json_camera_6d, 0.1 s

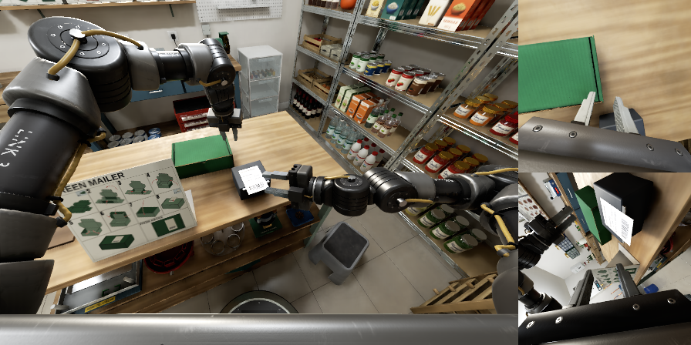R 27 29 495, -86 -10 51, 15 89 44, 42. L -113 -138 671, 1 49 87, 100 4 -3, 33. Base. Head 0 49. Camera 1420, 0 -66 -75
{"right": {"position": [0.027, 0.029, 0.495], "rotation": [0.492, -0.452, 0.744, 0.153, 0.886, 0.437], "gripper": 0.042}, "left": {"position": [-0.113, -0.138, 0.671], "rotation": [0.049, -0.873, 0.485, 0.999, 0.038, -0.033], "gripper": 0.033}, "base": [0.000, 0.000, 0.000], "head": [0.000, 0.848]}

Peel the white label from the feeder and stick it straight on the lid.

{"right": {"position": [0.028, 0.045, 0.510], "rotation": [0.492, -0.452, 0.744, 0.153, 0.886, 0.437], "gripper": 0.042}, "left": {"position": [-0.113, -0.138, 0.671], "rotation": [0.050, -0.873, 0.485, 0.999, 0.039, -0.032], "gripper": 0.033}, "base": [0.000, 0.000, 0.000], "head": [-0.001, 0.847]}
